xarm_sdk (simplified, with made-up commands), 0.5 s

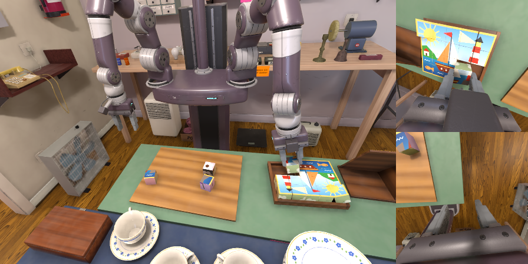R 287 -272 901, 0 0 -100, 10 -99 0, 60. L 370 368 858, -1 24 -97, 6 -97 -24, 38. Base. Camera 894 202 1357, -78 -22 -59, -20 98 -9
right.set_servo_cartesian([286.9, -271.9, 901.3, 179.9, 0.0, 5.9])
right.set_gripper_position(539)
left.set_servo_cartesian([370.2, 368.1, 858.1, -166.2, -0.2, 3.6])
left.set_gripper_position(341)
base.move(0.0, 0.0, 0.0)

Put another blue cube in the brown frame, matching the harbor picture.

right.set_servo_cartesian([287.1, -271.8, 901.3, 179.9, 0.0, 5.8])
left.set_servo_cartesian([371.9, 370.9, 816.7, -166.1, -0.2, 3.6])
left.set_gripper_position(4)
base.move(0.0, -0.1, 0.0)
